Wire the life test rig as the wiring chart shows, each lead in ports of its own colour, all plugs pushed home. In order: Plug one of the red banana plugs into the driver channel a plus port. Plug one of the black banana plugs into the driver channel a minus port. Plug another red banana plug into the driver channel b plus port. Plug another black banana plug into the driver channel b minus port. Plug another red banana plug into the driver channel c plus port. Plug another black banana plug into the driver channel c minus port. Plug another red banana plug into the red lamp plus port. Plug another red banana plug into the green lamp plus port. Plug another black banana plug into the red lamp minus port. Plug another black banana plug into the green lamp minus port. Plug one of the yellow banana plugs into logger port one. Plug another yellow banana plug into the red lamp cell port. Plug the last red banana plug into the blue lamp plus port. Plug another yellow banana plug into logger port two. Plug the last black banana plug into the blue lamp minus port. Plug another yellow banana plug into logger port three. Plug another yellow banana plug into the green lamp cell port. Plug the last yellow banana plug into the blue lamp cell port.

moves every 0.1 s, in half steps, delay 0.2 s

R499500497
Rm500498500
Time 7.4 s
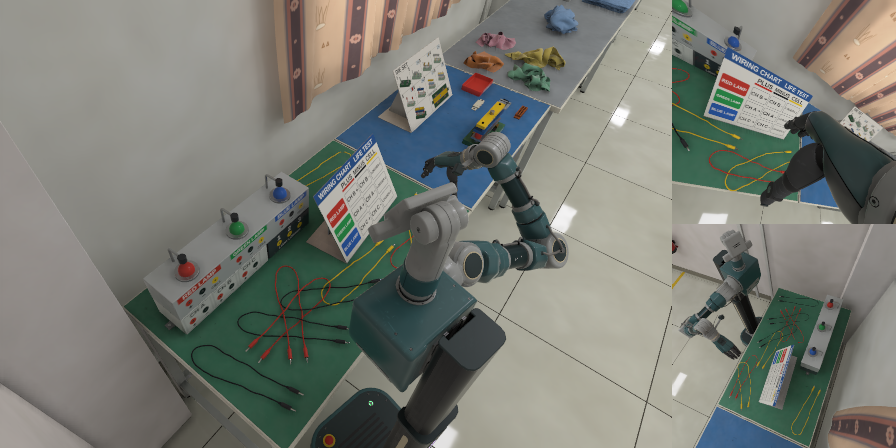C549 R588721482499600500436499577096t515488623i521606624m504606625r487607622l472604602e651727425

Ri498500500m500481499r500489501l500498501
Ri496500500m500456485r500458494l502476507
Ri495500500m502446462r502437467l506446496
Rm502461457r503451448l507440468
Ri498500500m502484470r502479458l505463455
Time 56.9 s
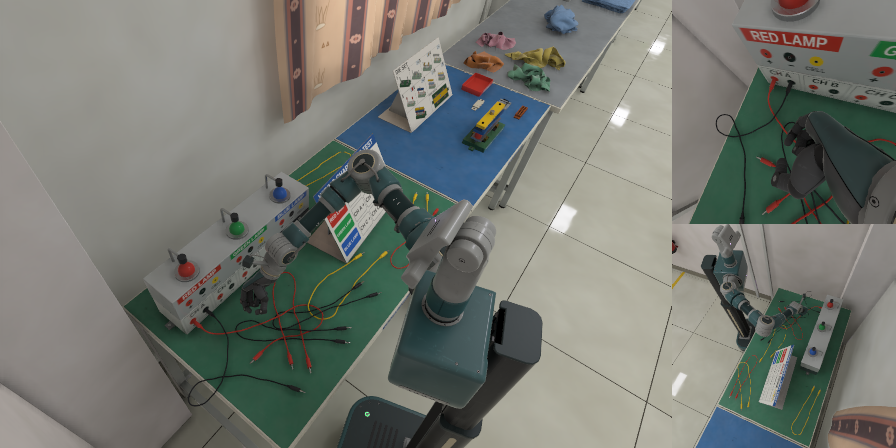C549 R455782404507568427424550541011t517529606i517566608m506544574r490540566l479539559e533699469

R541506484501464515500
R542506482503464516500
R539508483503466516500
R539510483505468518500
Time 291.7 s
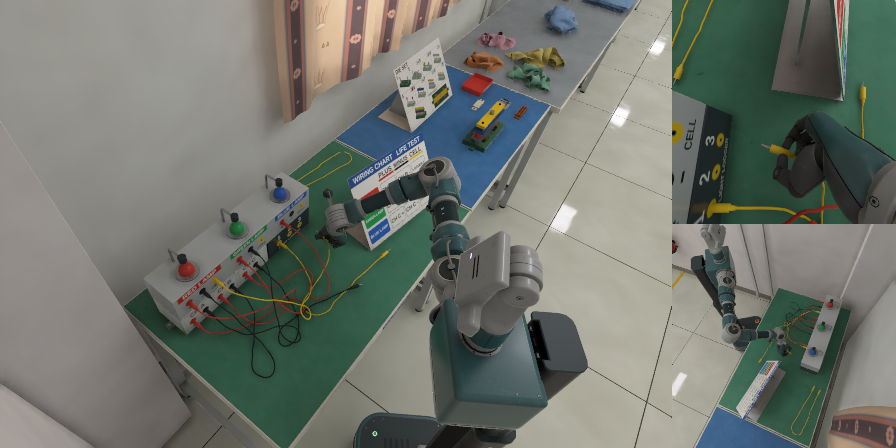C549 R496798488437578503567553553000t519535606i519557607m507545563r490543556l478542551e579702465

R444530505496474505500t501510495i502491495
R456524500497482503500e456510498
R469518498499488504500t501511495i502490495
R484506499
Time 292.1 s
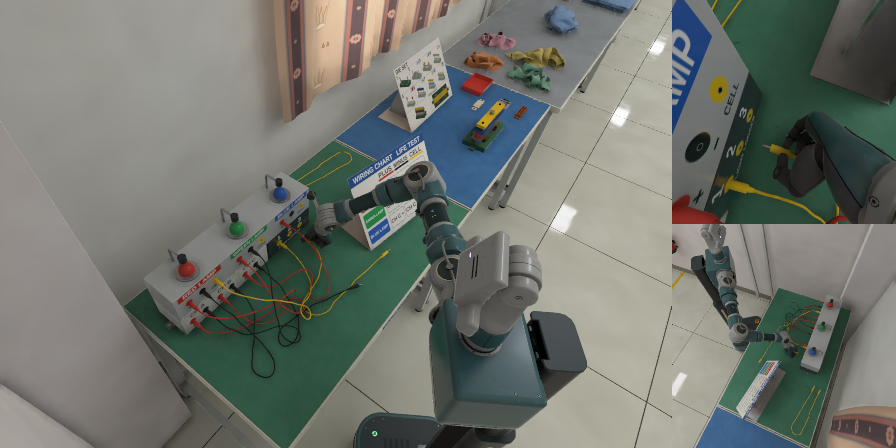C549 R485804489435576489556556561000t519536606i519557607m507545563r490543556l478542551e570706465

R499504497500498500500t501507497i501493496
R503498499t501504498i501495497m500501499
hold
R501498498
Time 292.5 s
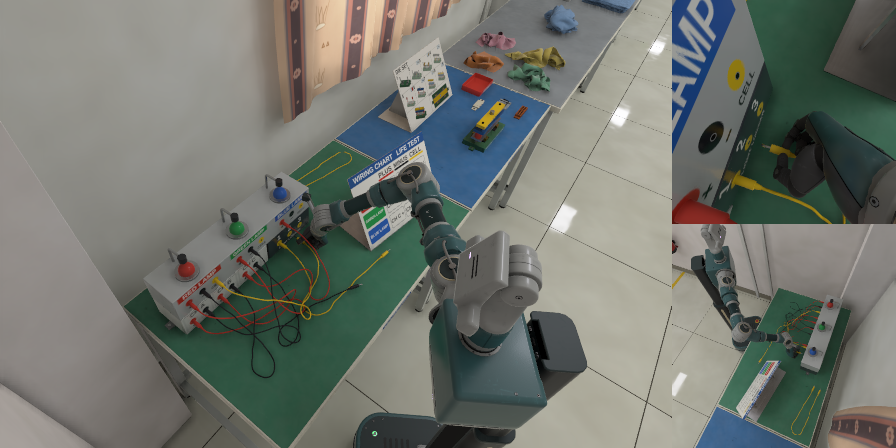C549 R483805489435575488554557562000t519535606i519557608m507545563r490543556l478542551e567706465

R493496502499498497500
R488494505
R485494506499498497500
R490496505
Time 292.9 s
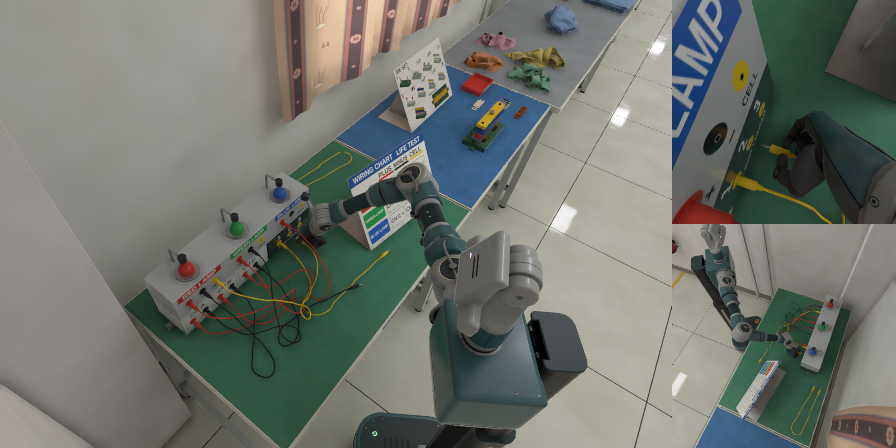C549 R482804489436576487554556563001t519535606i519556607m507546562r490543556l478542551e566707464

R492496504500498500500
R495498503
R495498503
R495498503
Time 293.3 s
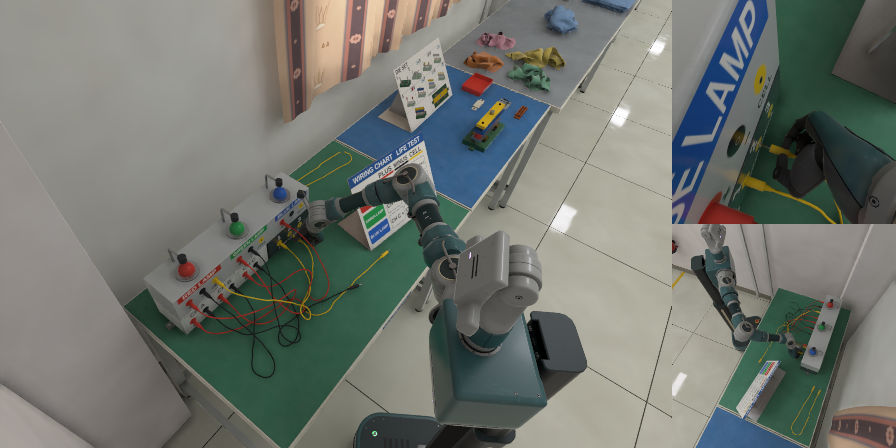C549 R480804491437576486554556563001t519535606i519556607m507546562r490543556l478542551e564707464

R497498503
R497498501
R498498499
hold
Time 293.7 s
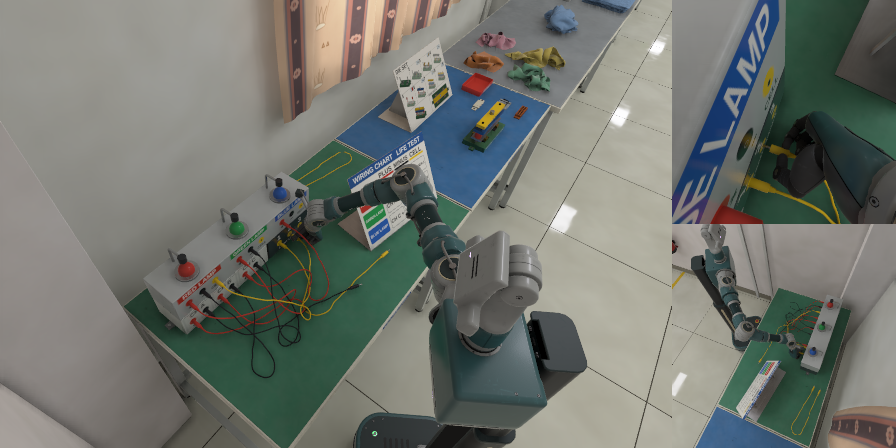C549 R479804492437576486554556563001t519535606i519556607m507546562r490543556l478542551e563708464

Rt501506497
Rt502507497i501493497
R500498500t502510495i501491495m500499501
R495496503t502516491i502486491r500499501l501499501
R489496507t503522487i504481487
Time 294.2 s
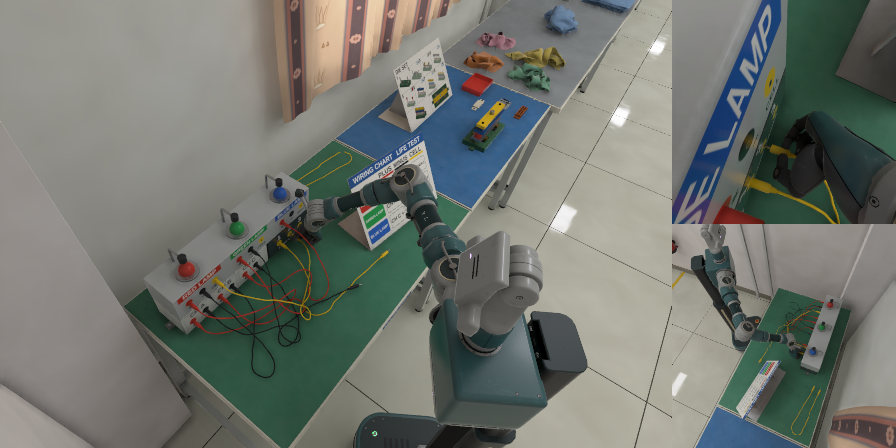C549 R479804492437576486554556563001t519535606i519556607m507545562r490543556l478542551e562708464

R487496508
R487496506i504480486r500501499
R488494505l500501499
R485494506
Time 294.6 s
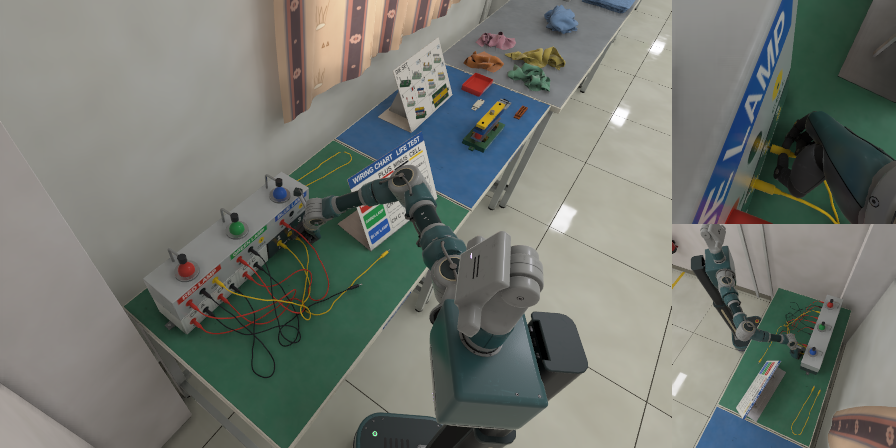C549 R477804493437576486554556563000t517536606i518557608m507545563r490542557l479541552e561708463

R483494507
R481494506
hold
hold
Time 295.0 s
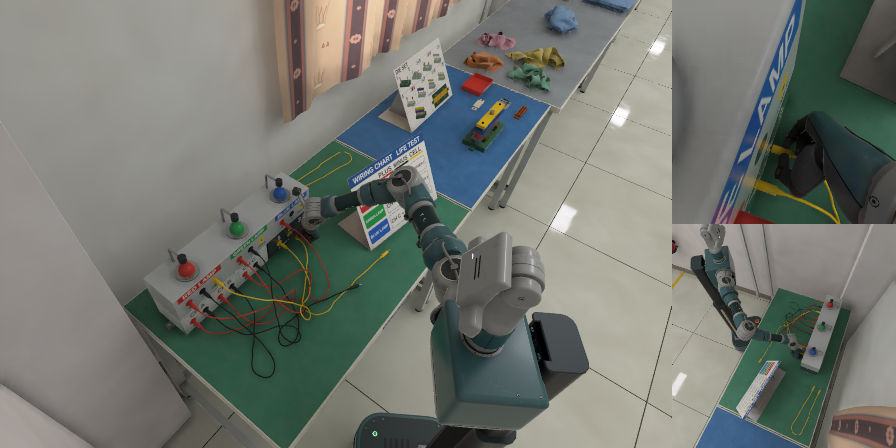C549 R476804494437576486554556563000t517537606i518557608m507545563r490543556l478542551e559709463

R498496499t503516490i504484490
R503498497t501506497i501494497
R505498497t500499500i500501500
R505494497i500501500
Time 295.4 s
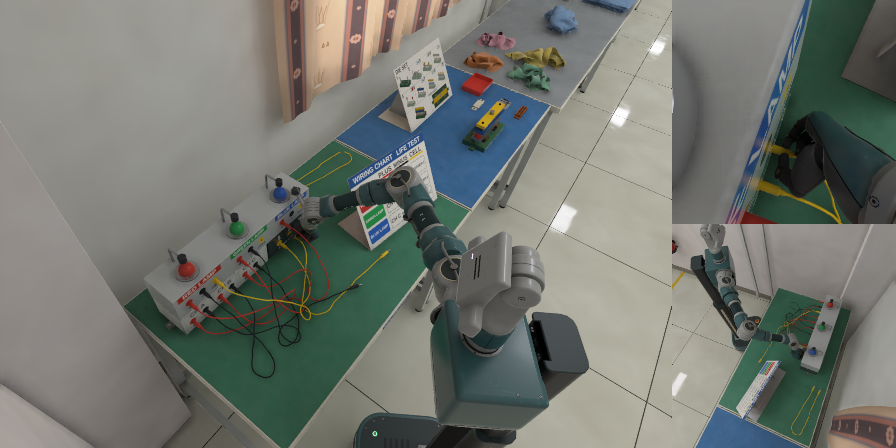C549 R476804494437576486554556563000t517537606i518557608m507545563r490543556l478542551e560709463

R516480497501502498500
R532462498499504496500t500499500i500501500
R554452495499512489500t500495500i499504499
R567452488498522480500t500494500i499507500m500499505r500500503l500499501
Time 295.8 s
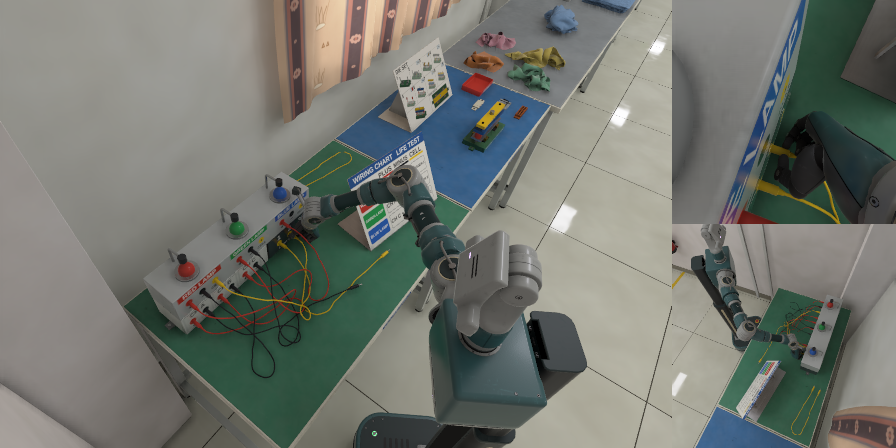C549 R479800494438577487556555562001t517535606i518559608m507545563r490543556l478542551e564707464

R568460480496526473500m500498507r500498506l501498505
R562466478493524470500t501498500m500499507r500498504l500498504
R557472474491524470500m500500506r500498505l500498506
R551476472490524472500r500499505l500499504
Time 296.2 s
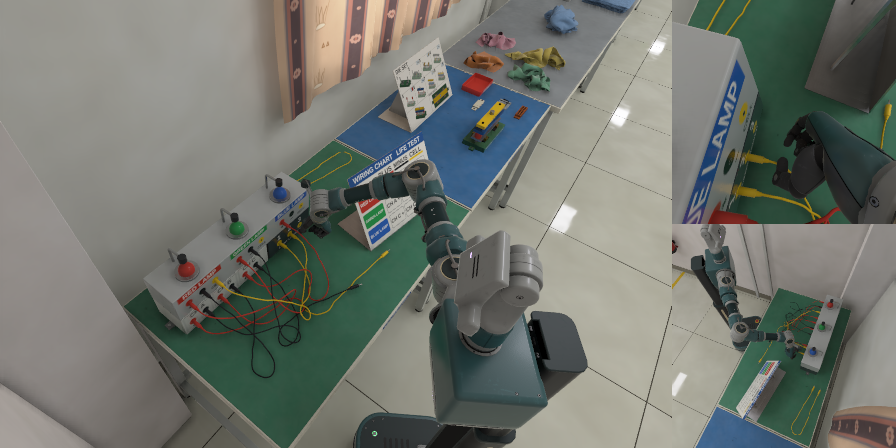C549 R493792491449586494573547550010t517529606i517565608m507543570r490541561l478540555e571704465

R547478467488524473500l501500504
R547480465484524472500
R544480462481524473500m500500501
R539482458481522475500
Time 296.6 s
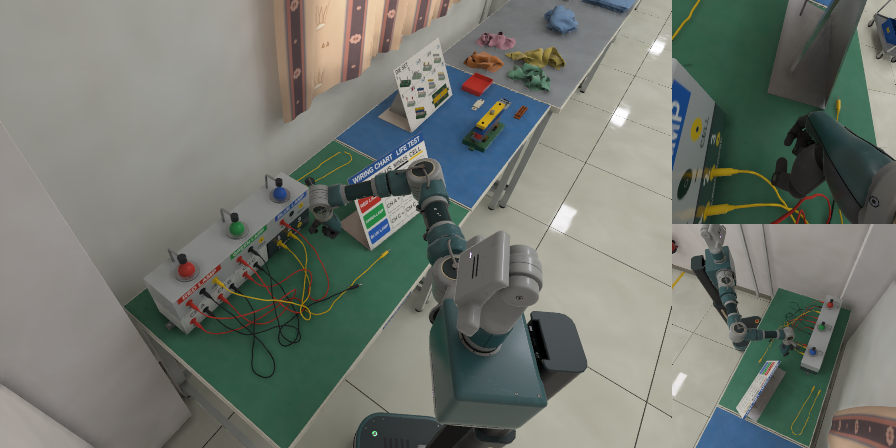C549 R502788486464593494586536535010t517529606i517566608m507543573r490540565l479539559e572703465

R536484455480522477500
R533484452480524477500
R529486449478524478500
R529488444477524480500
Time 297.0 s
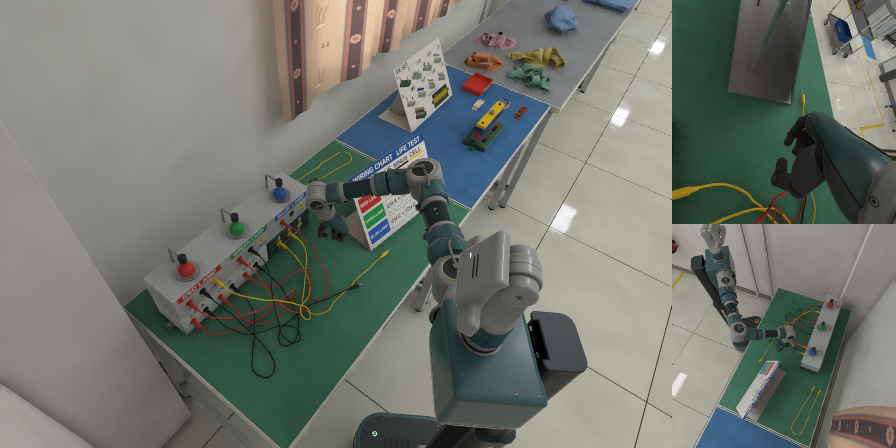C549 R511784476480597485597522513010t518529606i517566608m507543574r490541566l479539560e571703465

R525488441477524480500
R524488438476524482500
R520490433476526484500
R517490428475526486500
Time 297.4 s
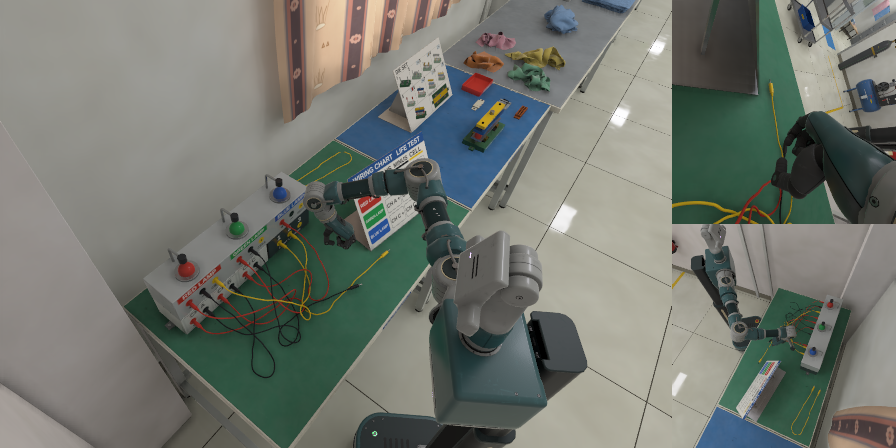C549 R516782465489596474599511496010t518529606i517566608m507543574r490541566l479539560e570703465

R513490420477528486500
R511492421479526487500
R507496447486518491500
R502498480
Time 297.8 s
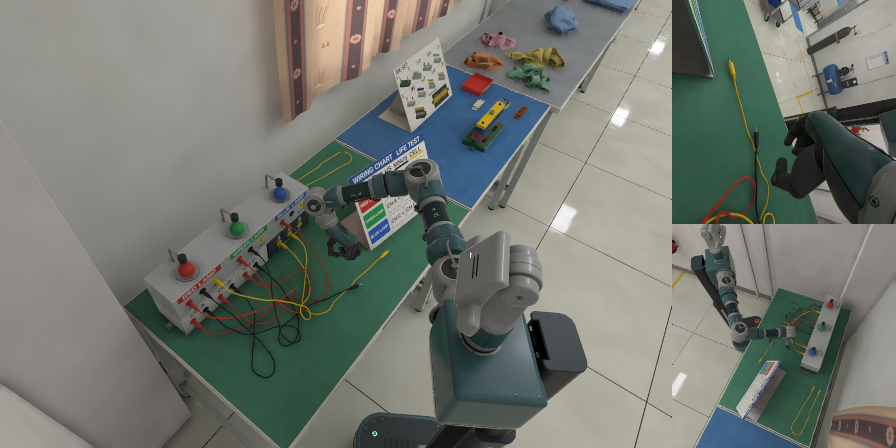C549 R519780448492591459596497474010t518529606i517566608m507543574r490541566l479539560e571704465

hold
hold
R502498456492512498500
R499496413485524493500
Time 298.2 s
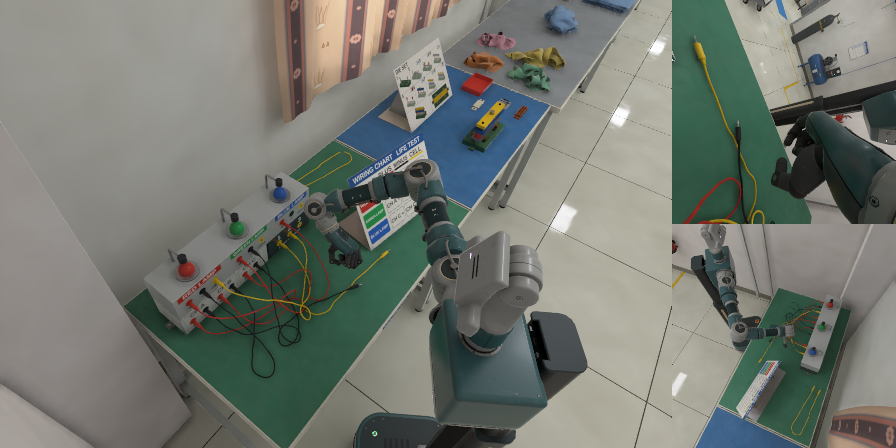C549 R519780446492590457596495471010t518529606i517566608m507543574r490541566l479539560e571704465

R493496393484528491500
R487498391487528489500
R481500391490526491500e479502500
R476502391494524492500e469502498
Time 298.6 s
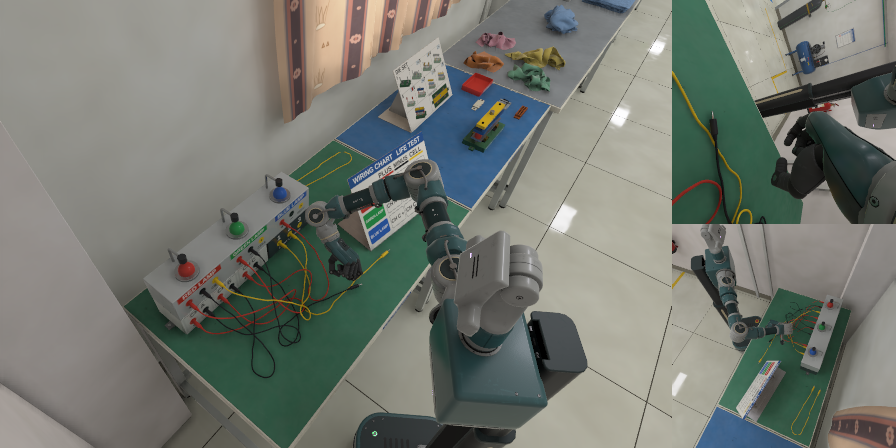C549 R517780429489587451590487457010t518529606i517566608m507543574r490541566l479539560e570705465

R472504392501522492500
R468506393505522491500
R463506393509520490500
R461508395512518489500
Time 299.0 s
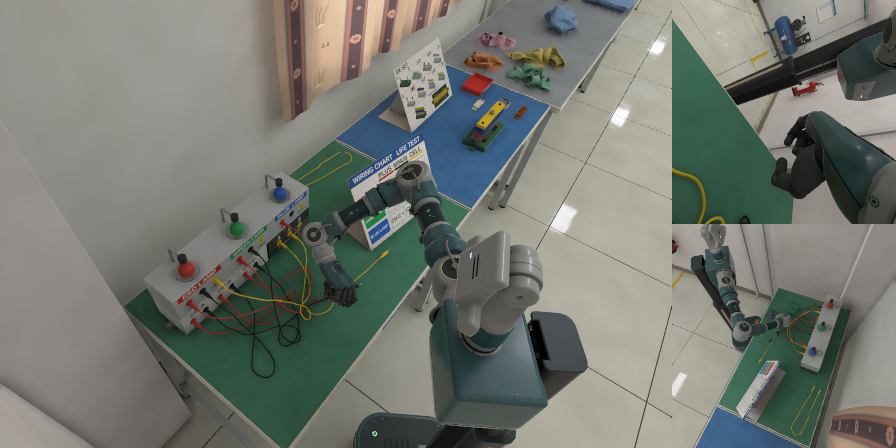C549 R511781405487587453579480442010t518529606i517566608m507543574r490541566l479539560e562706464

R456512395517516487500
R452514396522514484500
R451516400525512483500e389508453
R449516406527512481500
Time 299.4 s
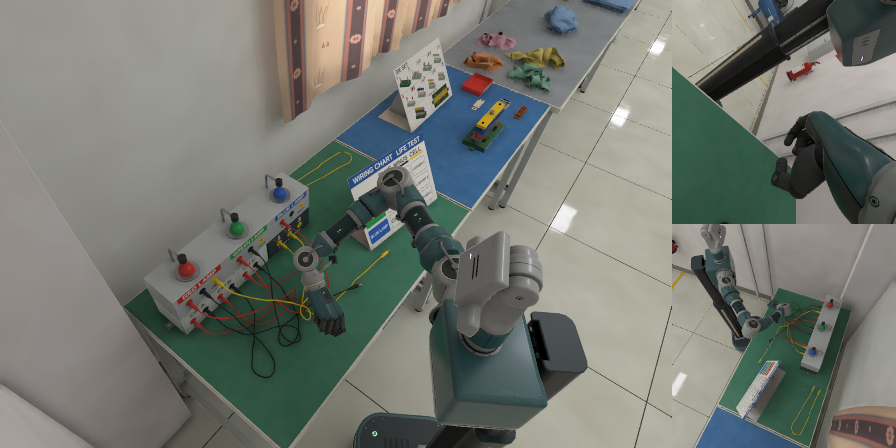C549 R503784387490592463571480432010t518529606i517566608m507543574r490541566l479539560e545710459

R452518415528512480500
R456518423528512480500
R459520432528510480500
R460520436528510478500
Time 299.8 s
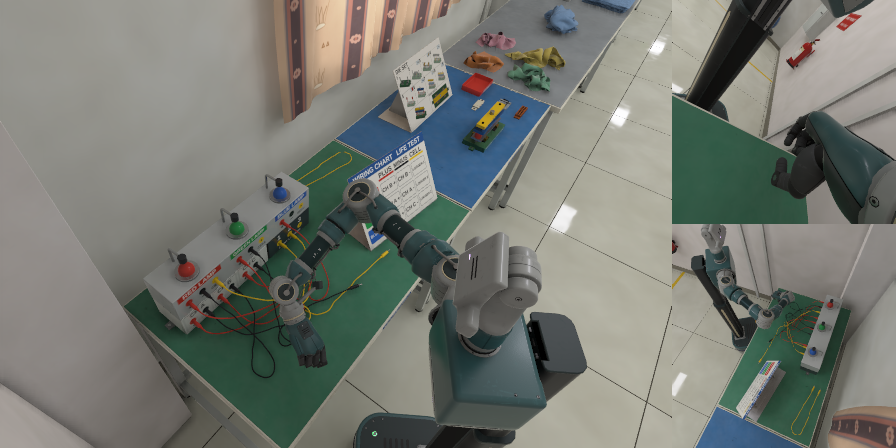C549 R492788369502598482562484423010t518529606i517566608m507543574r490541566l479539560e522711445

R462522443528510478500
R464522448528510478500
R469526454526510477500
R472526457526510477500
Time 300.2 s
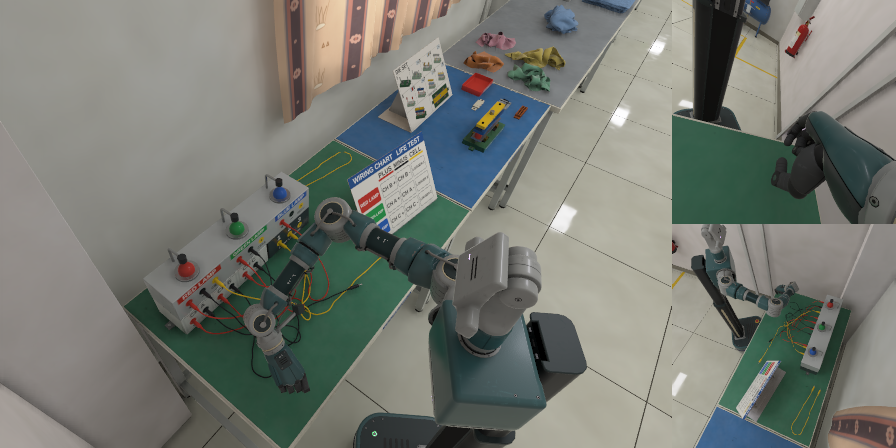C549 R483793356520598504553492416010t518529606i517566608m507543574r490541566l479539560e506712427

R479524466521510481500
R489518475515508486500
R497512489
R499504496503502499500
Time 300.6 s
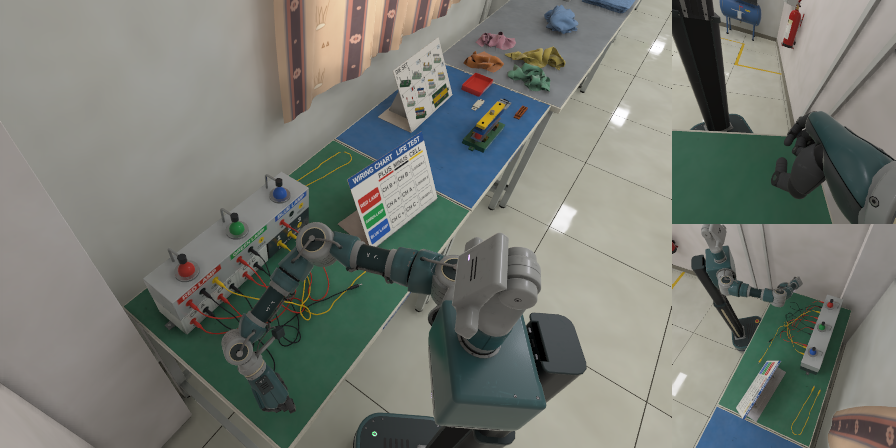C549 R479797350534593515547497412010t518529606i517566608m507543574r490541566l479539560e498716413

hold
hold
hold
B499496500
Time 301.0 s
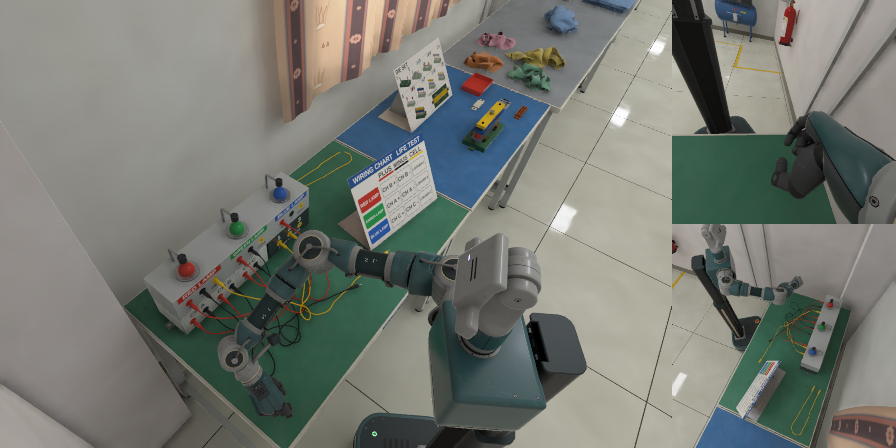C549 R479798349536592517545499411010t518529606i517566608m507543574r490541566l479539560e498717411

B496491500
B494483501
B491476501
B489470500
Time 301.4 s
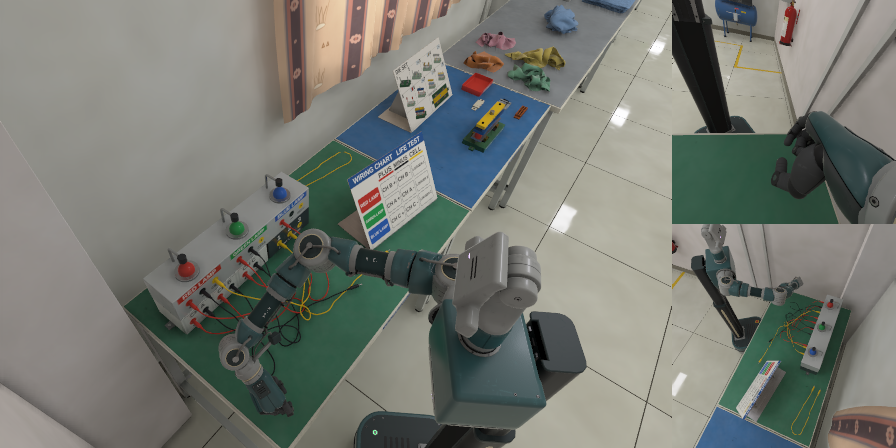C549 R480798352536592517546499411010t518529606i517566608m507543574r490541566l479539560e500717415

B486464500
B485459500
B483454501
B482450501
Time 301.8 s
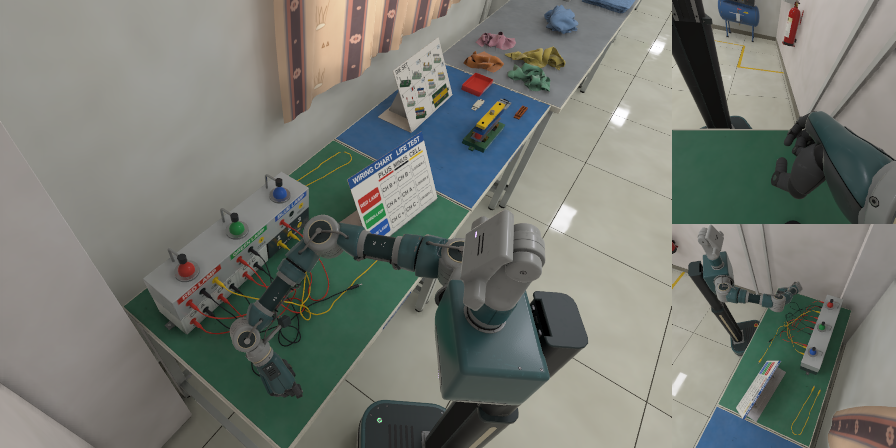C549 R488798368535592517546499411010t518529606i517566608m507543574r490541566l479539560e506717429

B480446501
B479443501
B478441501
B478440501
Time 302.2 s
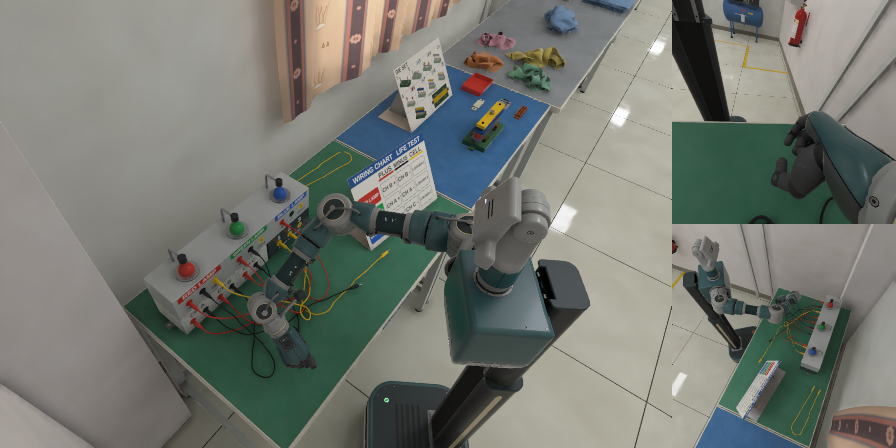C549 R496798387535592517546499411010t518529606i517566608m507543574r490541566l479539560e515717450

B478440501
B478440501
B478441501
B479443501
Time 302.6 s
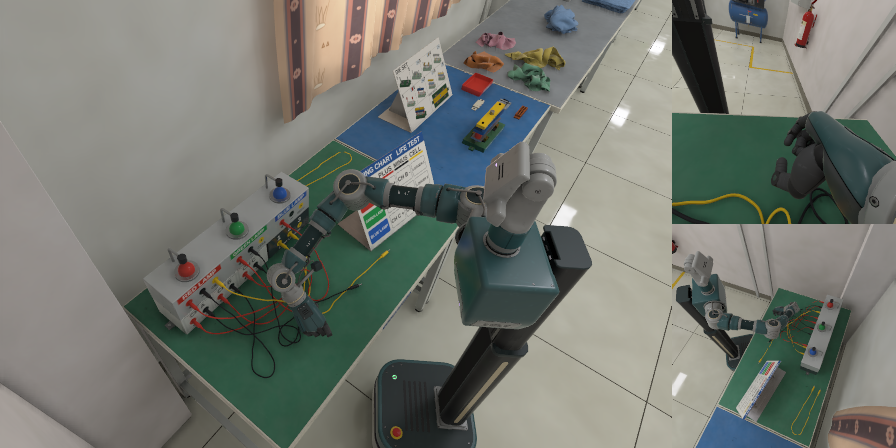C549 R507798411535592517546498411010t518529606i517566608m507543574r490541566l479539560e525717474

B480446501
B481450501
B483454501
B485459500
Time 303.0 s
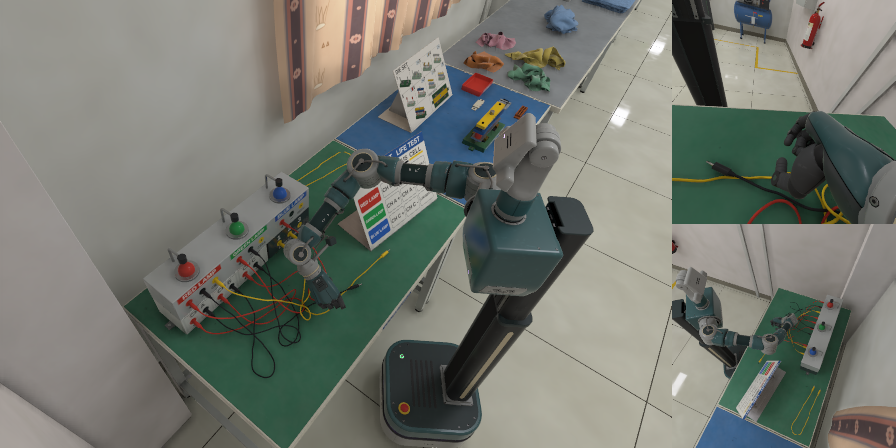C549 R517798433535592517546498411010t518529606i517566608m507543574r490541566l479539560e535717495

B487464500
B489470500
B491476501
B494483501
